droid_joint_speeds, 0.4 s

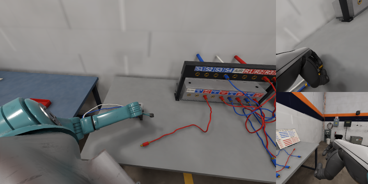R joints -36 42 38 134 20 -48 86, 395 -476 1065, 68 22 -70, 52 -81 25, 17, tips 17 24 106, 17 69 108, 6 43 74. L joints 10 36 -24 97 1 -66 74, 469 352 817, 11 -9 -99, -76 -65 -3, 9, tips 17 -30 106, 18 -64 108, 6 -43 74. Torso joints 387. Base. Head 42 42. Camera 105 56 1450, 55 50 -67, 67 -74 0

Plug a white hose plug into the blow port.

[0.00, 0.00, 0.00, 0.00, 0.00, 0.00, 0.00, 0.82, 0.000, 0.000, 0.000, 0.000, 0.000, 0.000, 0.000, 0.000, 0.000, 0.00, 0.00, 0.00, -0.01, 0.00, 0.00, 0.00, 0.97, 0.000, -0.009, 0.000, 0.002, 0.015, 0.000, 0.000, 0.000, 0.000, 0.000, 0.000, 0.000, 0.000, 0.00, 0.00]
